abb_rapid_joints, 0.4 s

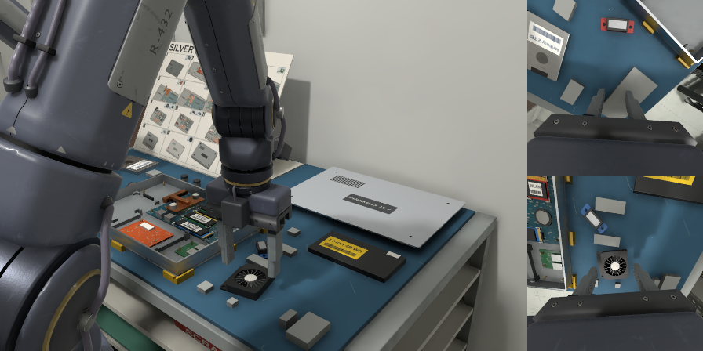R joints -24 35 -12 115 -21 38 18, 399 -123 48, 0 0 -100, 22 -97 0, 65. L joints 22 25 -4 101 -23 47 -69, 420 398 62, 0 0 -100, -85 -52 0, 37. Torso joints 530. Base. Camera -31 -531 431, 69 61 -39, 66 -75 -2
T_ROB_R: MoveAbsJ [-24.3,34.6,-12.1,115.3,-21.0,37.5,18.5], vmax, fine, tool0;
T_ROB_R: g_MoveTo 65.4;
T_ROB_L: MoveAbsJ [21.6,25.4,-3.9,101.3,-22.8,47.0,-68.7], vmax, fine, tool0;
T_ROB_L: g_MoveTo 37.0;
Set_torso [529.8];
Set_base [0.0,0.0,0.0];

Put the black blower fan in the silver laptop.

T_ROB_R: MoveAbsJ [-23.8,37.2,-12.6,115.8,-21.5,34.2,19.0], vmax, fine, tool0;
Set_base [-0.1,0.0,0.0];
